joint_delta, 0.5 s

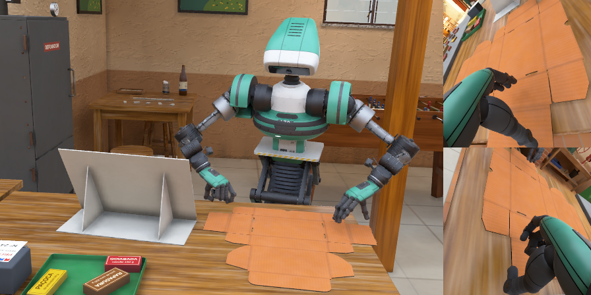R joints 46 41 -37 90 84 -75 -54, 519 -150 814, 2 6 -100, 17 98 6, 31, tips 16 15 107, 16 78 107, 7 44 74, -10 40 66, -21 39 60. L joints 19 59 -10 100 89 -69 -47, 484 310 826, 3 -5 -100, -54 84 -5, 96, tips 15 12 123, 21 -106 124, 4 -106 126, -13 -107 122, -28 -104 102. Torso joints 220. Base. Camera 2072 336 1461, -92 -29 -26, -31 95 4

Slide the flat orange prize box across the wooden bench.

R500500500500500500500499t500500500i500501500m500500500r499500500l499500500 L550496506371548439371499t500500501i500500500m501500500l499500500 B500500500
